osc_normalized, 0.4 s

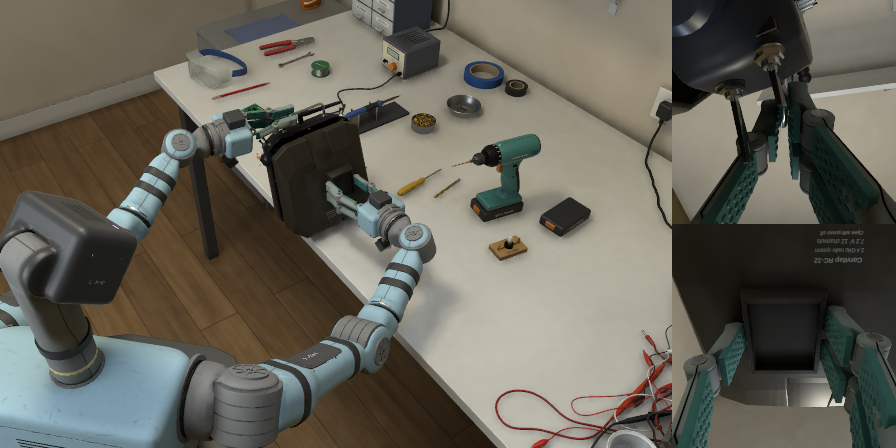R 655 -241 115, 70 71 -9, -71 70 0, 56. L 691 -111 249, 65 -76 -4, 75 64 17, 6. Camera -433 -416 1043, 72 13 -68, 18 -98 0

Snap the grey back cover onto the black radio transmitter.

[0.067, 0.061, -0.018, 0.020, -0.004, 0.002, 0.22, 0.000, 0.000, 0.000, 0.000, 0.000, 0.000, 1.00]
